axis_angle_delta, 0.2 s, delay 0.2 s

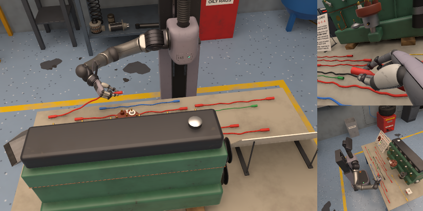R 344 -382 129, 3 89 -45, 100 -6 -5, 0, tips 19 34 104, 18 56 107, 5 28 62, -8 29 83. Base. Camera 1390 -229 1102, -69 4 -72, 9 99 -4

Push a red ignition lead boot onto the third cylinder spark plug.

position: 0.8 1.2 11.1; rotation: -0.81 0.36 -0.46 17.4; gripper: 0.0; thumb: 0.0 1.1 -0.4; index: 0.0 -0.8 -0.1; middle: 0.0 0.1 0.2; ring: 0.0 -0.3 -0.4
base: 0.0 0.0 0.0
